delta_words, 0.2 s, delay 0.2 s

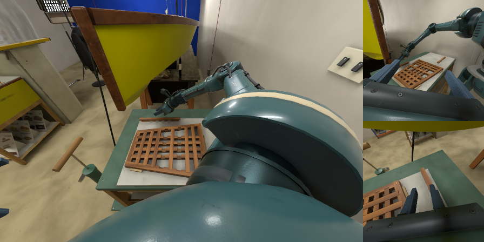R -159 496 608, -76 63 16, 20 0 98, 30. L -391 277 90, 78 7 62, 60 21 -77, 110. Base. Head -53 43. Camera 612, 0 69 73, 100 0 0

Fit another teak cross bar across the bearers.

R right 6 down 1 away 31 ccw 13 L right 0 B500500500
